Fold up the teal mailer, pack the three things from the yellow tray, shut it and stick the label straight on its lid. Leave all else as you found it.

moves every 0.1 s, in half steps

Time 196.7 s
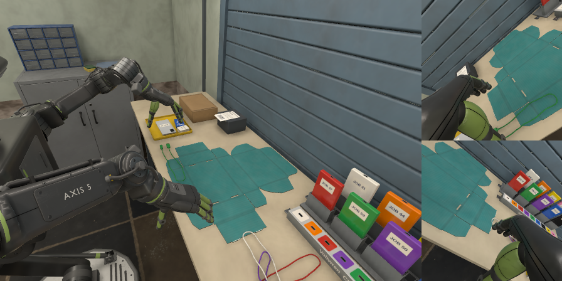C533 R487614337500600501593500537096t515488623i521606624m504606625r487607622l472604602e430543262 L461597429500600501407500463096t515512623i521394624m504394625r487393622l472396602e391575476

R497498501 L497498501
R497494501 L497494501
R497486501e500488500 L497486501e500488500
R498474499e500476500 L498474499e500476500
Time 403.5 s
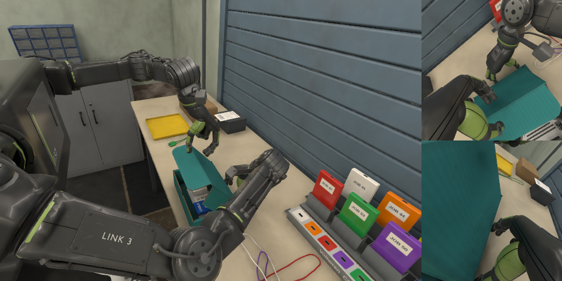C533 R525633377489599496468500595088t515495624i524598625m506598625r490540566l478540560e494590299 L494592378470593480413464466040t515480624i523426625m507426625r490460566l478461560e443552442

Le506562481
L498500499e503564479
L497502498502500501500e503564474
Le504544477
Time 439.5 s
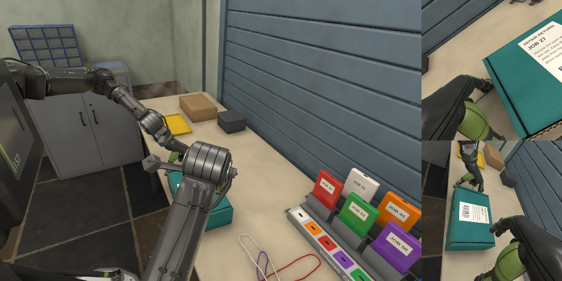C533 R502601340500600500516500599083t515498625i523595625m506596625r490540566l479539559e474585253 L476639409496598482406490467096t515512623i524394624m506394625r490460566l478461559e396568457

L446500474500508500500
L445500476499508502500e475494511
L444500481499508502500m500501500
L450498483499506502500
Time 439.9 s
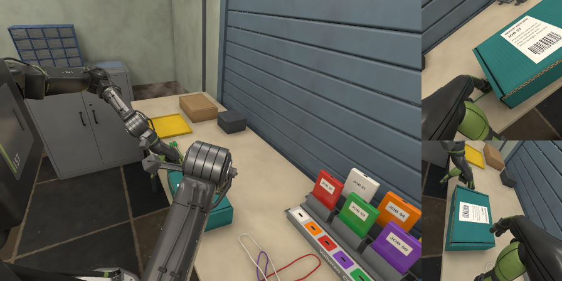C533 R502601340500600500516500599083t515498625i523595625m506596625r490540566l479539559e474585253 L464640404495598483404490472096t515512623i524394624m506394625r490460566l478461559e390568459

L458498488499506502500
L476498494
hold
L498500499
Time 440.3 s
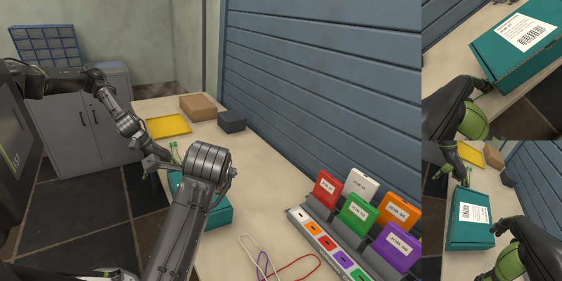C533 R502601340500600500516500599083t515498625i523595625m506596625r490540566l479539559e474585253 L459640402494598482404490475096t515512623i524394624m506394625r490460566l478461559e387568460

hold
hold
Lm500499500
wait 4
Lm500499500
hold
Lm500498500
hold
hold
L499492502m500498501
L501484507
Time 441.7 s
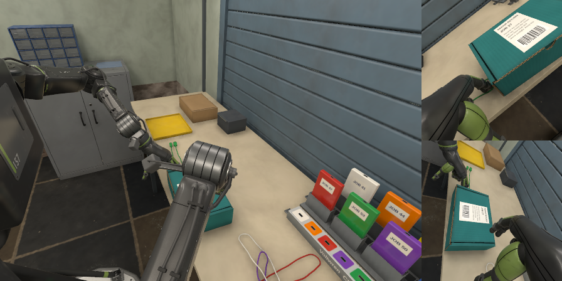C533 R502601340500600500516500599083t515498625i523595625m506596625r490540566l479539559e474585253 L459639403494598482404489475096t515512623i524394624m506393625r490460566l478461559e387568460

L506468522502496501500m499500500
L507456536504494500500m500501499
L505460553506492501500m500501499
L500472573510492503500
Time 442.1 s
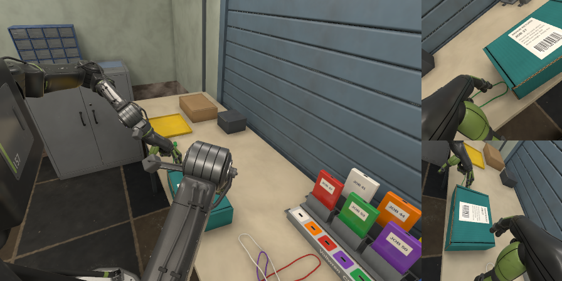C533 R502601340500600500516500599083t515498625i523595625m506596625r490540566l479539559e474585253 L460632410494599485405489471096t515512623i524394624m506393625r490460566l478461559e384563462

L496486589510492503500e469470510
L492496596510492503500
L490500600511494504500
L490502600511494504500
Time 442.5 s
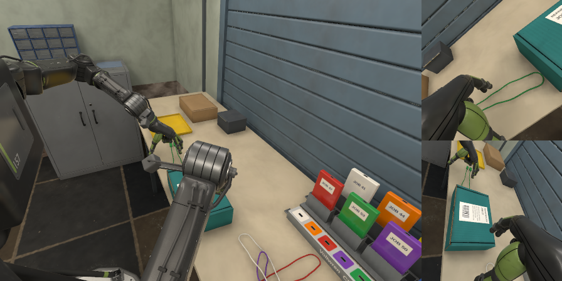C533 R502601340500600500516500599083t515498625i523595625m506596625r490540566l479539559e474585253 L459631432491599492407489465096t515512623i524394624m506393625r490460566l478461559e375558464

L489502597511494504500
L489502597511494504500
L491510582508494502500
L491520561506496501500
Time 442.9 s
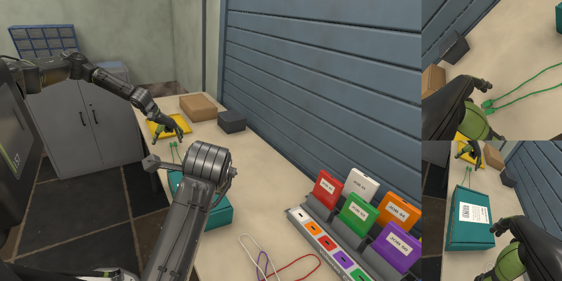C533 R502601340500600500516500599083t515498625i523595625m506596625r490540566l479539559e474585253 L457632452489599499409489460096t515512623i524394624m506393625r490460566l478461559e370556465

L489528535
L490530517e503504499
L493524505
L493516496
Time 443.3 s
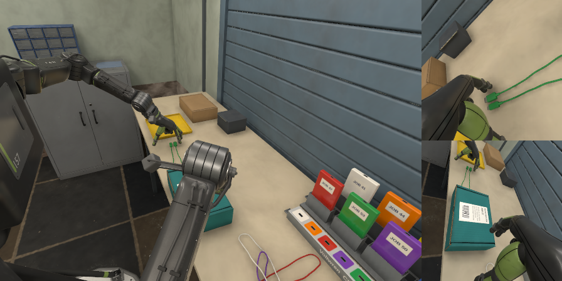C533 R502601340500600500516500599083t515498625i523595625m506596625r490540566l479539559e474584253 L456639458488599500409489459096t515512623i524394624m506393625r490460566l478461559e369557464

L487508490
L483500490
L478498490
L474498485
